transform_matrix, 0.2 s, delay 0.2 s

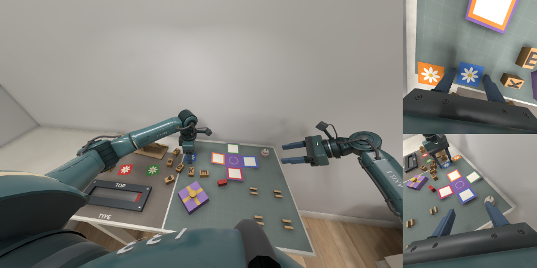R 552 -187 923, 13 78 -62, 99 -16 0, 70. L 499 203 833, -1 -2 -100, -96 -27 1, 62. Base. Camera 110 26 1334, 72 23 -65, 30 -95 0
right matrix: 0.099 0.987 0.129 0.552 0.611 -0.162 0.775 -0.187 0.786 0.002 -0.618 0.923; gripper: 0.070
left matrix: 0.268 -0.963 -0.011 0.499 -0.963 -0.267 -0.015 0.203 0.012 0.015 -1.000 0.833; gripper: 0.062
base: 0.000 0.000 0.000

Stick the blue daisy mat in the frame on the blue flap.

right matrix: 0.098 0.987 0.129 0.552 0.612 -0.162 0.775 -0.187 0.785 0.003 -0.619 0.923
left matrix: 0.269 -0.962 -0.040 0.489 -0.963 -0.268 -0.020 0.200 0.009 0.044 -0.999 0.830; gripper: 0.061
